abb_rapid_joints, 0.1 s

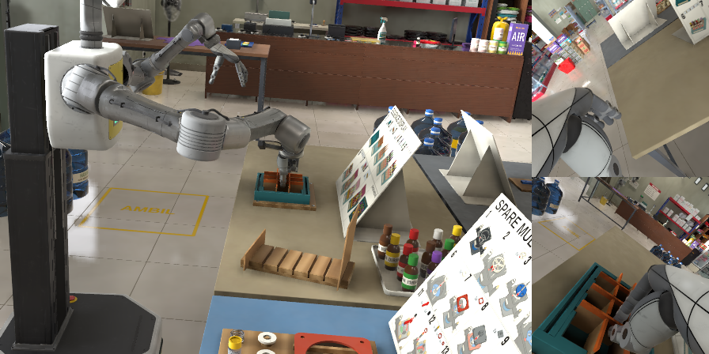R joints 68 54 -67 102 106 -46 -32, 637 -85 59, 1 15 -99, 12 98 15, 0, tips 17 41 134, 18 57 136, 7 48 68, -11 47 60. L joints 1 73 34 133 78 -97 32, 453 500 246, 0 0 -100, -100 0 0, 104, tips 9 10 133, 25 -112 135, 7 -113 135, -11 -113 131. Torso joints 633. Base. Camera 447 -1812 655, 7 94 -32, 100 -5 7
T_ROB_R: MoveAbsJ [68.3,54.3,-67.3,102.1,105.9,-46.4,-32.1], vmax, fine, tool0;
T_ROB_R: g_MoveTo 0.0;
T_ROB_R: Set_thumb [17.0,40.9,133.7];
T_ROB_R: Set_index [17.7,57.3,135.6];
T_ROB_R: Set_middle [6.7,48.4,67.7];
T_ROB_R: Set_ring [-10.8,46.9,60.4];
T_ROB_L: MoveAbsJ [1.1,72.9,34.3,132.8,77.8,-97.3,32.4], vmax, fine, tool0;
T_ROB_L: g_MoveTo 103.7;
T_ROB_L: Set_thumb [8.8,9.9,133.1];
T_ROB_L: Set_index [24.9,-112.5,134.8];
T_ROB_L: Set_middle [6.5,-112.6,135.3];
T_ROB_L: Set_ring [-11.3,-113.2,131.3];
Set_torso [632.8];
Set_base [0.0,0.0,0.0];

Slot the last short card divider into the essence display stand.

T_ROB_R: Set_thumb [17.0,41.1,132.6];
T_ROB_R: Set_index [18.0,56.5,135.0];
T_ROB_R: Set_middle [7.0,47.9,68.4];
T_ROB_R: Set_ring [-10.8,46.3,60.3];
Set_base [0.0,0.2,0.0];
